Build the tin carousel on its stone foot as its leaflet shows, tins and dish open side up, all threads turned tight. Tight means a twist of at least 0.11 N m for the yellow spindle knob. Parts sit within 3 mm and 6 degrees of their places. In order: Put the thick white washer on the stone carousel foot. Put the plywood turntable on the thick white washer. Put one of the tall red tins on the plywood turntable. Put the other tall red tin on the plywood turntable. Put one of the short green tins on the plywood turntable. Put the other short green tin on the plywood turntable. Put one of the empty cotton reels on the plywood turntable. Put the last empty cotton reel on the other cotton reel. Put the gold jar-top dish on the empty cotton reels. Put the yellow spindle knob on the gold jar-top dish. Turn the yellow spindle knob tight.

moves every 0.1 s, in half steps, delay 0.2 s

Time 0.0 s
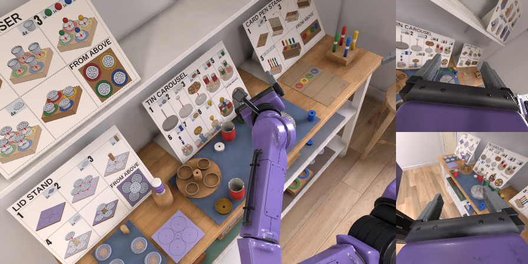C552 R620708449409535478469479593094e728728414 L511673421489526596587456521094e502681289

hold
B500500503
B500500512
B500500525
L498500498 B500500539
R496500498 L498500496 B500500550
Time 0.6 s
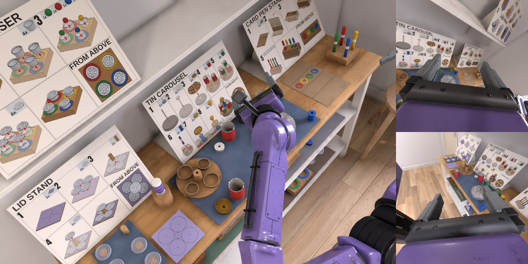C552 R618708449409535476467479592094e727728415 L509673419487526596587457523094e502681287

L498500496 B500500559
B500500567
L500500498 B500500573
B500500578
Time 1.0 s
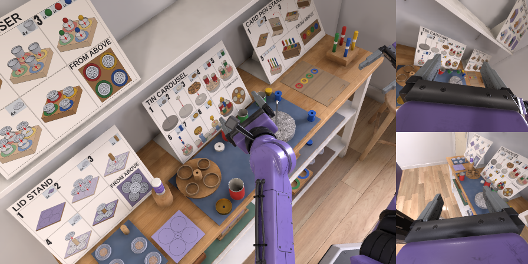C552 R601708446414535462454479586094e716728428 L499673400473526593582456536094e511682271

B500500580
L500500498 B500500579
B500500577
B500500572
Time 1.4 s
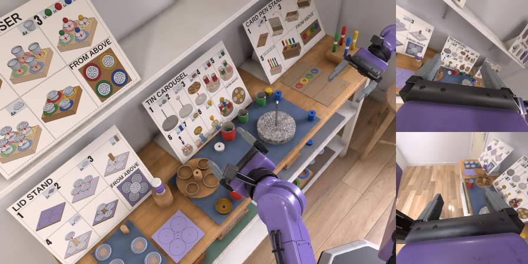C552 R578708438425535444435479573094e694728446 L489673370453526584572456554094e529682247

B500500566
B500500557
B500500548
L500500502 B500500537
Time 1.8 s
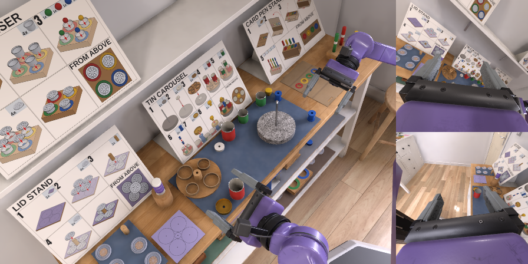C552 R559708426438535430422479559094e670728458 L486673341437526573560456567094e551682229

B500500524
R502500502 L500500504 B500500511
L501500506
hold
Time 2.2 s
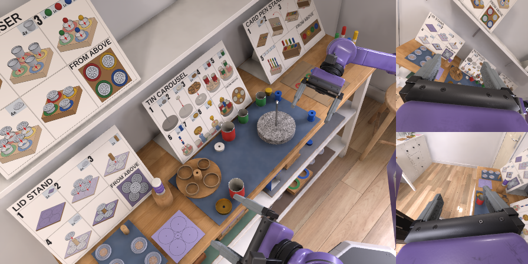C552 R551708419445535424417479551094e657728463 L487673327430526567553456573094e565682221

hold
hold
L500500498
hold
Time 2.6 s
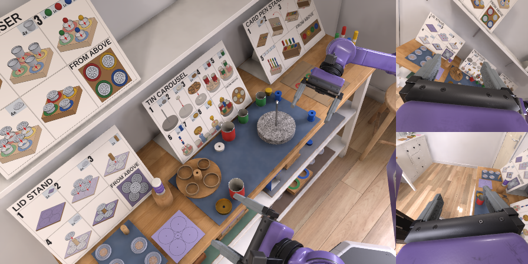C552 R551708420445535424417479551094e656728463 L487673328430526566553457573094e565681221

hold
R494500515498510498500
R485500532496520496497
R478500551493532493500
R473500565493538491500
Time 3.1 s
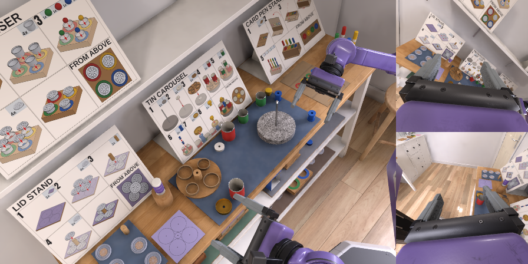C552 R551708420444535425417479552094e657728463 L487673328430526566553456573094e565681221

R470500572491544491500
R468500574491546491497
R468500574493546491500
R468502572493546489500
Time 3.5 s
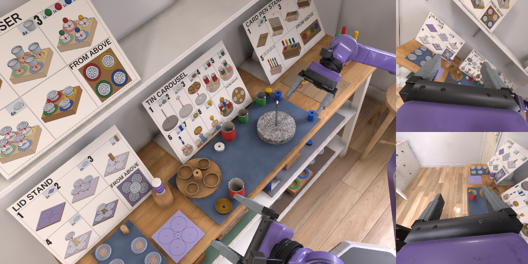C552 R547708430431534436429486569091e659729461 L487673328430526566553456573094e565681221

R468504570491546489500
R467506566491546491497
R467510562491546491500
R466514558493546491500
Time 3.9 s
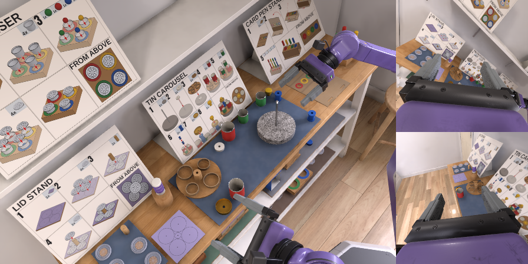C552 R541709443418537455450494586088e660728460 L487673328430526566553456573094e565681221

R464516552493546491500
R463518548493546491497
R460522543491546491500
R460524539491546491500
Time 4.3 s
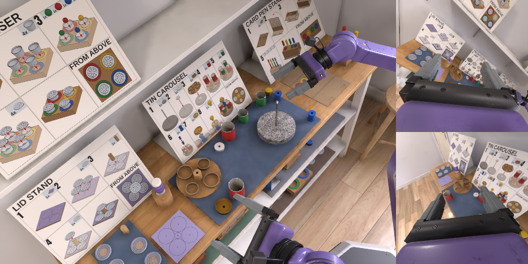C552 R535711453411540476475501597085e660725462 L487673328430526566553456573094e565681221

R459528533491546489500
R459530527493546489496
R458534521493548489500
R456536517493548491500
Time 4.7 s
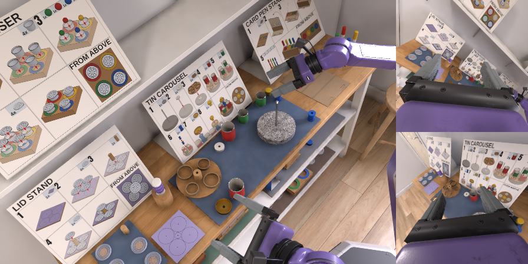C552 R528715460410544498502507600082e656720466 L487673328430526566553456573094e565681221

R455540513491548491500
R455542509491546491497
R454546503491546489500
R454548499493546489500
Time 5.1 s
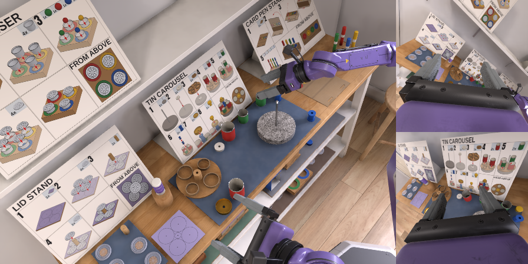C552 R521721464416550520530511595078e646711473 L487673328430526566553456573094e565681221

R451550497493546489500
R451550495493546489497
R453548495491546489500
R455548495491546489500
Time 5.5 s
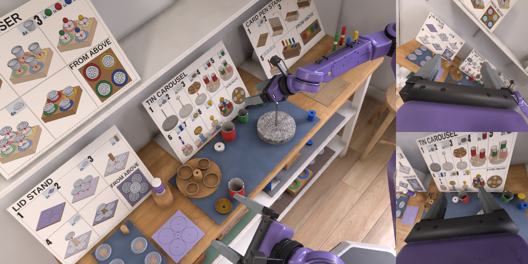C552 R513729464428557539555514582075e629697478 L487673328430526566553457573094e565681221

R455548493491546491500
R455548493493546491497e377470461
R455548491493544491500
R457550491491544489500
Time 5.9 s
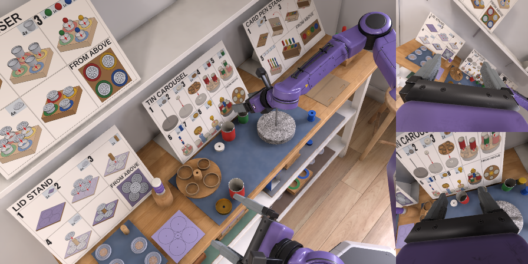C552 R504738464445564554576513563072e606684475 L487673328430526566553457573094e565681221

R457548491491544489500
R456548489491544489496
R456548489491544491500
R456548489491544491500
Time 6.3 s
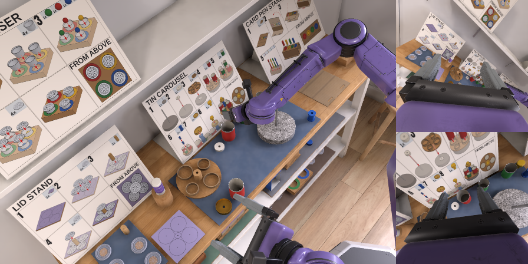C552 R496747463465569563591511539069e586683466 L487673328430526566553456573094e565681221

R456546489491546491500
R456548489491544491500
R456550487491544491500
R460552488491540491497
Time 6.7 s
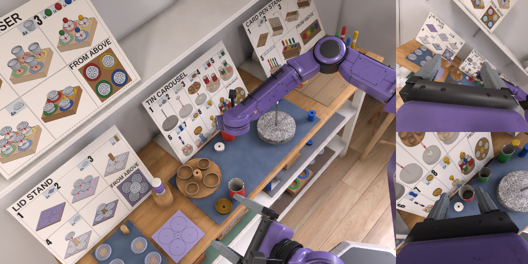C552 R489755461487574566599506512065e570687454 L487673328430526566553456573094e565681221

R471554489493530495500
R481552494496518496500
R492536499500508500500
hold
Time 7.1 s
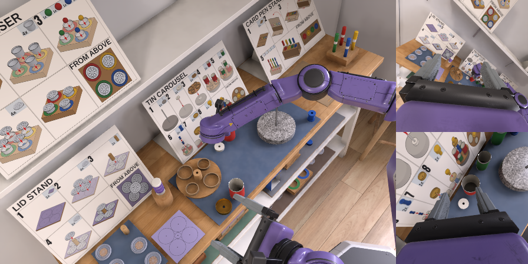C552 R482764458508578562599500487062e557698437 L486673328430526566553456573094e565681221

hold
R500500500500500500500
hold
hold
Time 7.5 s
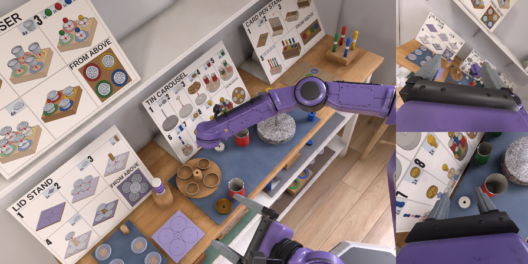C552 R481769458510578562599500483062e555702433 L487673328430526566553457573094e565681221

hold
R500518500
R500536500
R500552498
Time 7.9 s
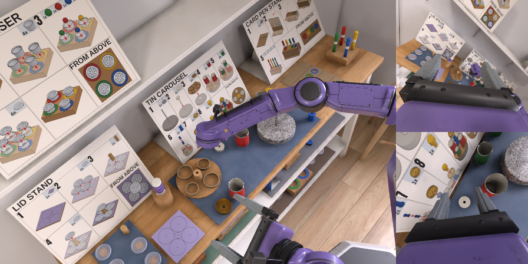C552 R481769458511578561599500483062e555702433 L486673328430526566553456573094e565681221

R498554500
R498556498
R500554498
R500550498
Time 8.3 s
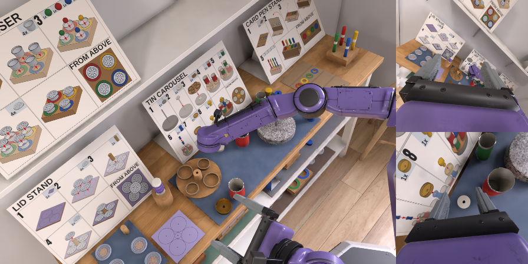C552 R480776458511578561599500483062e554707430 L486673328430526566553456573094e565681221

R500544498
R500530498
hold
hold
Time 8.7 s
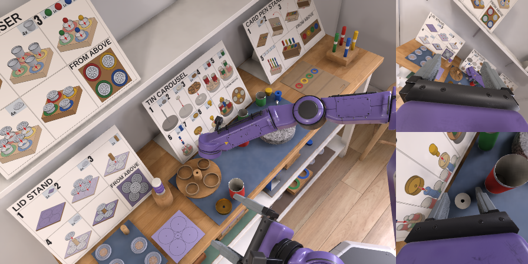C552 R480785458511578561599500483062e554714424 L487673328430526566553456573094e565681221

hold
R500500500500500500466
hold
hold
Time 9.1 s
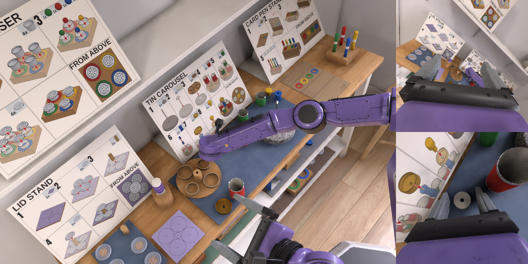C552 R480787458511578561599500483062e554716423 L487673328430526566553456573094e565681221

hold
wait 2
R500470502
R504440504500498500500
R519416508500490500500
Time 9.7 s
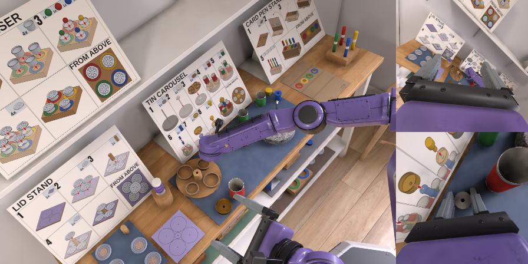C552 R480787458511578561599500483039e554716422 L487673328430526566553456573094e565681221

R540410512500484500500
R560408517500476500500
R581408523498470498500
R596412528498462498500
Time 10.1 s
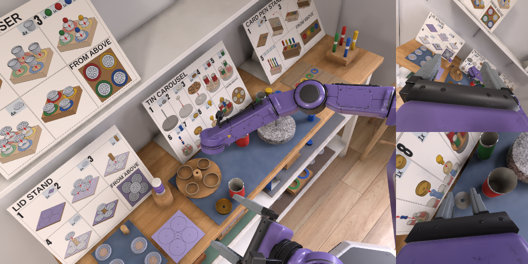C552 R482775458507578563599501488039e557704436 L486673328430526566553456573094e565681221

R606418528498458498500
R612424530500456498500
R614430530500454498500
R614434530500454498500
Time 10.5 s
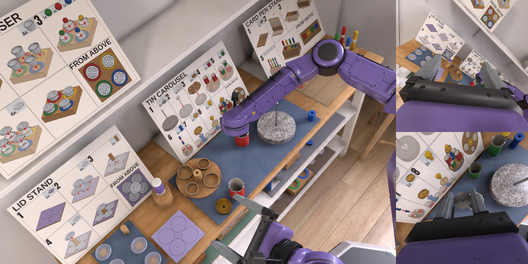C552 R497760463493578562600501510039e574687458 L486673328430526567553456573094e565681221

R614436530500454498500
R612438528502454498500
R610444526502456498500
R593464520502462498500
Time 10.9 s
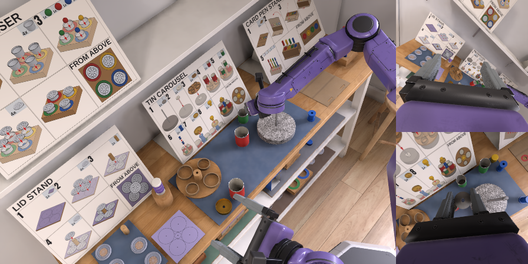C552 R517748468476578558593501537039e602683473 L486673328430526567553456573094e565681221

R568492515500472500500
R539510508500484500500
R517512504
hold
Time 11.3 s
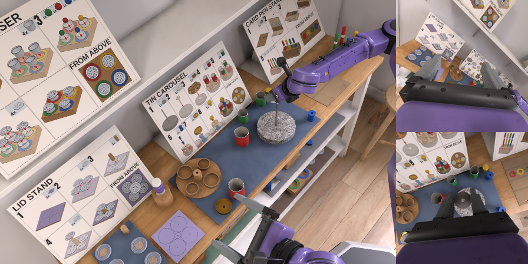C552 R534741472464578551582501558039e631698477 L487673328430526567553457573094e565681221

hold
hold
hold
R500502500
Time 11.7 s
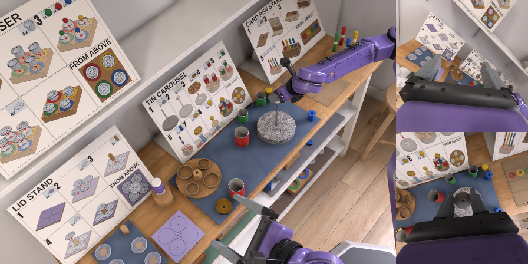C552 R536742472462578550580500560039e634702477 L486673328430526566553456573094e565681221

R498506500
R498510500
R498512500
R500512500
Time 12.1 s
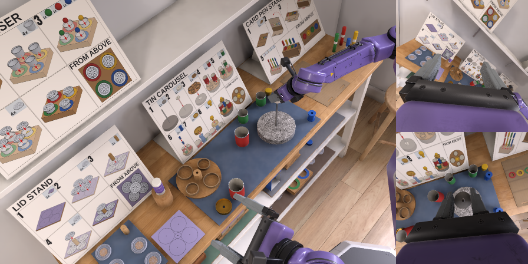C552 R536742472462578550580500560039e634702477 L487673328430526566553456573094e565681221

R500512500500498500500
R500512500
R500514500
R500510500
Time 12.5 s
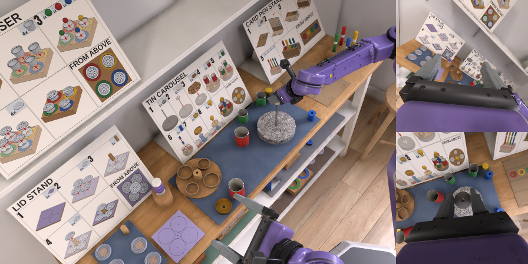C552 R536744472462578550580500560039e634702477 L487673328430526566553456573094e565681221

hold
hold
hold
R502520500
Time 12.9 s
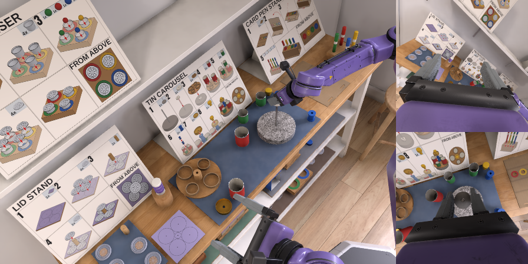C552 R535746472462578549579500561039e634702477 L487673328430526566553456573094e565681221

R500540500
R500556500
R500560502
R500562502
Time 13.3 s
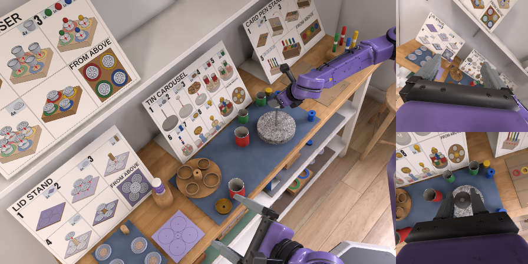C552 R536750472462578549579500561039e634702477 L487673328430526566553456573094e565681221

R502562500500500500500
R502562500
R502562500
R500562500
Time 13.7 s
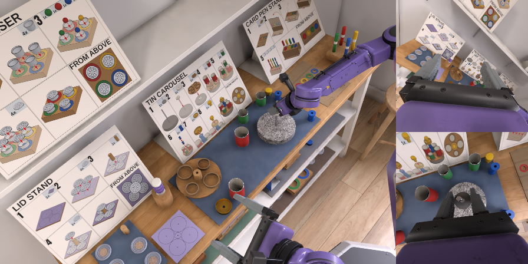C552 R535761472462578549579500561039e633702477 L487673328430526566553456573094e565681221

R500560500
R500560500
R502558500
R502548500
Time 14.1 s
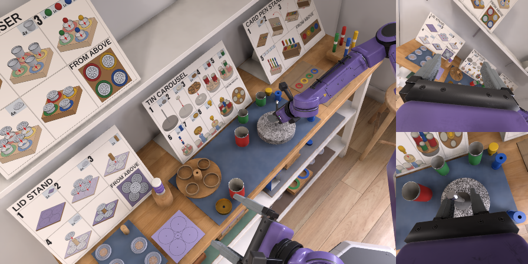C552 R535772473462578550580500561039e628699478 L487673328430526566553456573094e565681221

R502534500
R502518500
R502508500
hold
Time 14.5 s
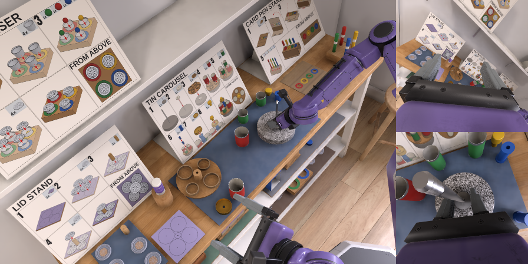C552 R535780472462578550579500561039e623697478 L486673328430526566553456573094e565681221

hold
R500500500500500500510
hold
hold
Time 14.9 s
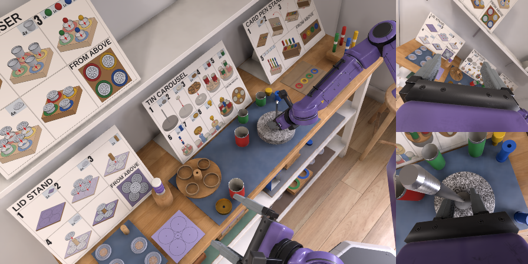C552 R536780472462578549579500561040e623697478 L486673328430526566553456573094e565681221

hold
R502496498
R508482483
R514464462500496500500
R506454431500484498500
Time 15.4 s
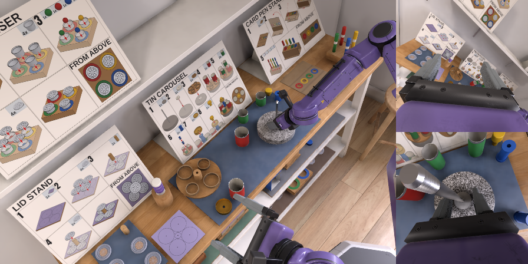C552 R536780472462578549579500561049e623697478 L486673328430526566553456573094e565681221

R495454402500472498500
R479466386500462498500e458478499
R466478379500458500500e435468497
R457488384500456500500e421464493
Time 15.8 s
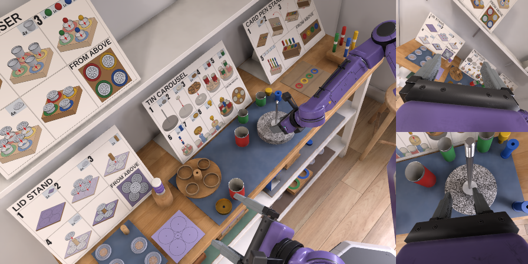C552 R536773460457578545573500569049e625697478 L487673328430526566553457573094e565681221

R451492389500454500500e416468487
R444494400500454498500e420470485
R438496412498454498500e428474482
R428496428498454498500e435476481
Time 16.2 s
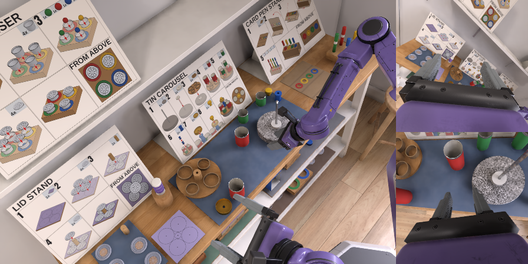C552 R529770440447578533552499585049e612691477 L486673328430526566553456573094e565681221

R419496439498454498500e444484482
R412496451498454500500e447490478
R407498460498454500500e451492479
R400498471498454500500e451492477
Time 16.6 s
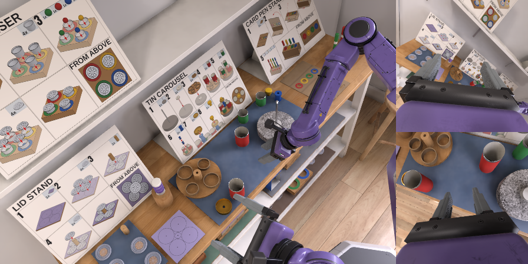C552 R517770427442579518528499596049e600687473 L487673328430526566553456573094e565681221

R395498478498454498503e449494476
R390498486498454498500e444494470
R386498493498454500500e442492464
R385498499498454500500e437494459
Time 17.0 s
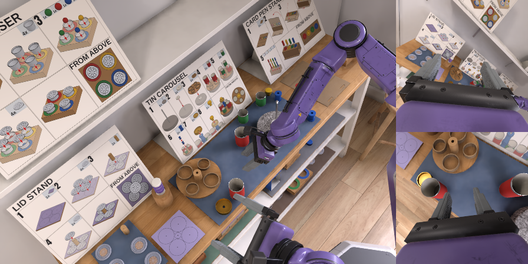C552 R500770422440580501501499600052e591686469 L487673328430526566553457573094e565681221

R383498501500454502500e435510457
R380496503500454502500e437534459
R380496503500454502500
R386500503498456502500
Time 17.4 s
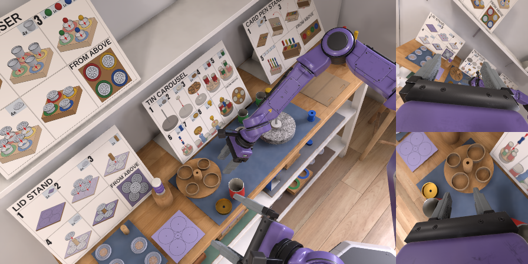C552 R480770421443581485473499596052e580685462 L487673328430526566553456573094e565681221

R398508501498460500500
R424522502496470502500
R450530502498480502500
R476526503498490502500
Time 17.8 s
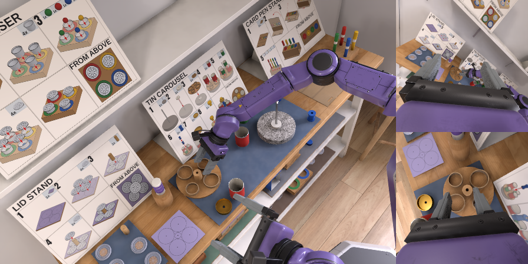C552 R461770421449581471450500586052e568697454 L486673328430526566553456573094e565681221

R490514503
hold
hold
hold
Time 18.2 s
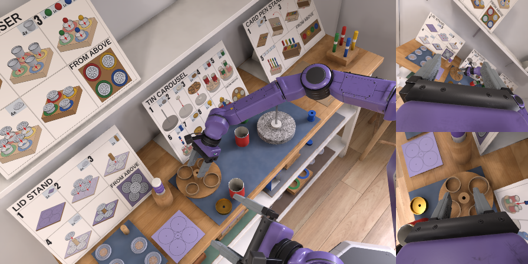C552 R457774421451581466444500583052e563705447 L486673328430526566553456573094e565681221

R498518500
R498534500
R498546500
R498542500
R498528500
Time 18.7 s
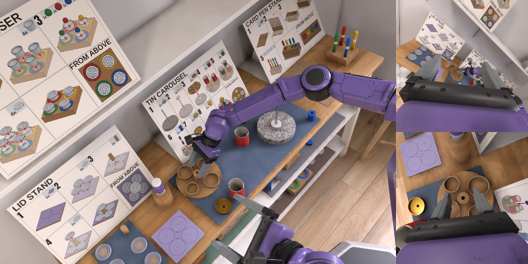C552 R456777422451580467444500583052e563706447 L487673328430526566553456573094e565681221

hold
hold
hold
R500500500500500500466
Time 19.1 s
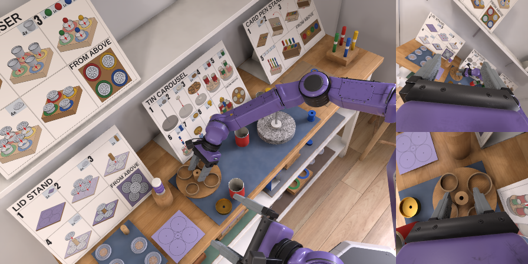C552 R456782422451580467444500583052e562710445 L486673328430526566553456573094e565681221

hold
hold
hold
hold
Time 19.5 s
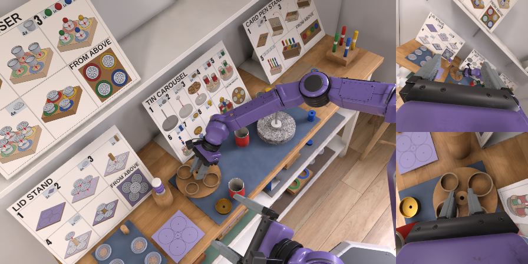C552 R456782422451580467444500583029e562710445 L487673328430526566553456573094e565681221

hold
R506474501500504500500
R512448501500510500500
R527422503500522500500
R543416503500532500500
R555416504500540500500
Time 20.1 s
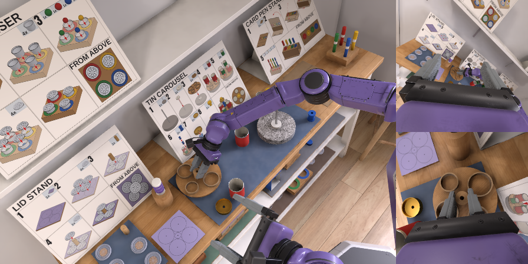C552 R456779422450580468446500584029e563707447 L486673328430526566553456573094e565681221

R559422505500544500500
R559426505500546498500
R559428507500546498500e539396506
R559428507500546498500e540404500
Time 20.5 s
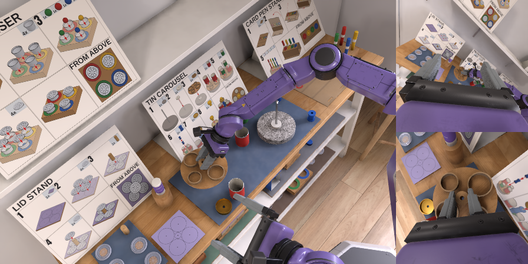C552 R465765423444580480465499594029e571690455 L487673328430526566553456573094e565681221

R560430511500546500500e542414497
R560434513500546500500
R560438517500546500500
R561444523500546498500
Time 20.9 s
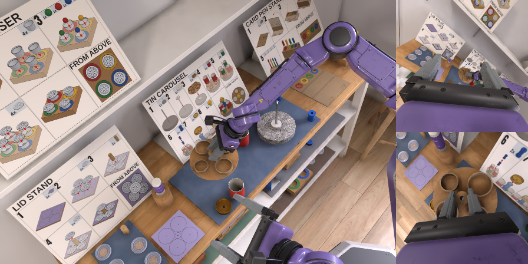C552 R475752424440580495492500600029e578673456 L486673328430526566553456573094e565681221

R561448527500546498500
R564454533502546498500
R565458537502546500500
R565464543502546500500
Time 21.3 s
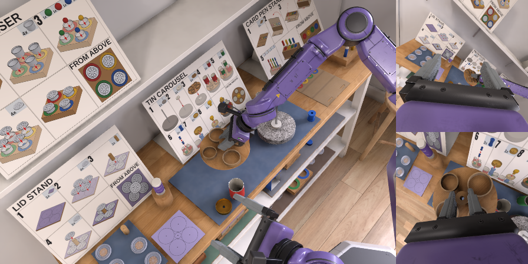C552 R486742427441580511519501598029e585663457 L486673328430526566553456573094e565681221

R566468547500546500500
R566474551500546498500
R569478555502546498500
R569484561502546498500
